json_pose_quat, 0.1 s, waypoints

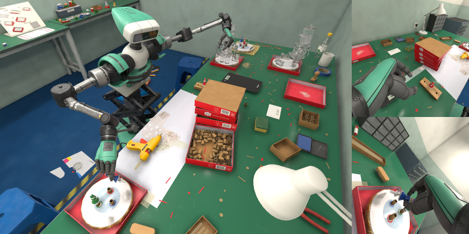R 510 -676 147, 14 -46 -88, 66 -62 43, 7, tips 17 31 125, 16 61 126, 6 45 63, -10 43 56, -22 42 51. L 539 400 260, -24 -62 -74, -93 37 -1, 16, tips 15 -25 124, 15 -68 126, 7 -43 74, -10 -40 66, -21 -39 60. Base. Camera 921 -846 809, -38 61 -70, 86 51 -2
{"right": {"position": [0.510, -0.676, 0.147], "rotation": [0.248, 0.899, 0.361, -0.019], "gripper": 0.007, "thumb": [0.017, 0.031, 0.125], "index": [0.016, 0.061, 0.126], "middle": [0.006, 0.045, 0.063], "ring": [-0.010, 0.043, 0.056], "little": [-0.022, 0.042, 0.051]}, "left": {"position": [0.539, 0.400, 0.260], "rotation": [0.294, 0.523, -0.774, 0.203], "gripper": 0.016, "thumb": [0.015, -0.025, 0.124], "index": [0.015, -0.068, 0.126], "middle": [0.007, -0.043, 0.074], "ring": [-0.010, -0.040, 0.066], "little": [-0.021, -0.039, 0.060]}, "base": [0.000, 0.000, 0.000]}

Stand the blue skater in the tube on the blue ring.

{"right": {"position": [0.514, -0.686, 0.149], "rotation": [0.306, 0.825, 0.467, -0.087], "gripper": 0.000, "thumb": [0.019, 0.048, 0.120], "index": [0.018, 0.046, 0.121], "ring": [-0.011, 0.042, 0.056], "little": [-0.021, 0.041, 0.051]}, "left": {"position": [0.539, 0.401, 0.260], "gripper": 0.015, "index": [0.015, -0.068, 0.125], "middle": [0.006, -0.043, 0.074]}}
